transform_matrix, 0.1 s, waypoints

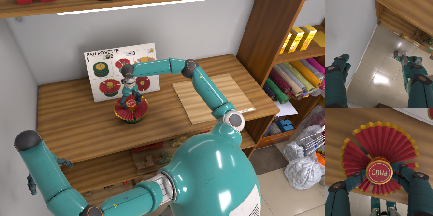R 576 -15 104, 0 0 -100, -6 -100 0, 49, tips 0 -33 145, 12 33 146, -12 32 146. L 362 503 237, 0 0 -100, 0 -100 0, 126, tips 0 75 145, 12 -74 147, -12 -74 147. Base. Camera -184 494 1089, 47 -47 -74, -67 -74 5
right matrix: 0.998 -0.056 0.004 0.576 -0.056 -0.998 -0.004 -0.015 0.004 0.004 -1.000 0.104; gripper: 0.049; thumb: 0.000 -0.033 0.145; index: 0.012 0.033 0.146; middle: -0.012 0.032 0.146
left matrix: 1.000 0.000 0.001 0.362 0.000 -1.000 0.000 0.503 0.001 0.000 -1.000 0.237; gripper: 0.126; thumb: 0.000 0.075 0.145; index: 0.012 -0.074 0.147; middle: -0.012 -0.074 0.147
base: 0.000 0.000 0.000

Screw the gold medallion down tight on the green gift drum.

right matrix: 0.998 -0.068 0.001 0.576 -0.068 -0.998 -0.002 -0.015 0.001 0.002 -1.000 0.102; gripper: 0.053; thumb: 0.000 -0.036 0.145; index: 0.012 0.036 0.146; middle: -0.012 0.036 0.146
left matrix: 1.000 0.000 0.000 0.362 0.000 -1.000 0.000 0.503 0.000 0.000 -1.000 0.237
